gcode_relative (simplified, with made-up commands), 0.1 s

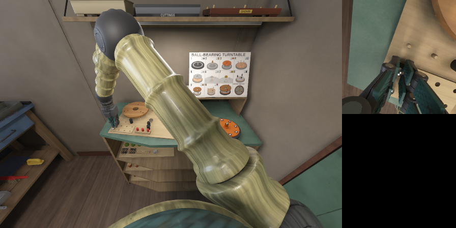R 847 30 36, 0 1 -100, -49 -87 0, 11. Camera 126 -40 613, 69 -36 -63, -46 -89 0

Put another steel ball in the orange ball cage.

G91 G1 X0.1 Y0.1 Z7.9 A0.0 B0.0 C0.0 S0.0
